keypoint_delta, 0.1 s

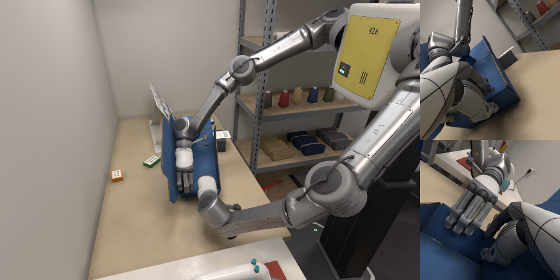R -90 623 695, -4 99 -14, 6 -14 -99, 28, tips 15 29 135, 24 67 134, 12 79 137, -11 73 131. L -13 652 689, -11 85 52, 12 53 -84, 3, tips 17 -39 134, 26 -58 135, 7 -60 135, -11 -61 131. Base. Camera 700, 0 51 86, 100 0 0

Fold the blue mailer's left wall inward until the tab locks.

R501491500499500506500500497t500500500i502537502m494467483r500500500 L499500499500498504501503497t505461480i494522489m499510495r500506498
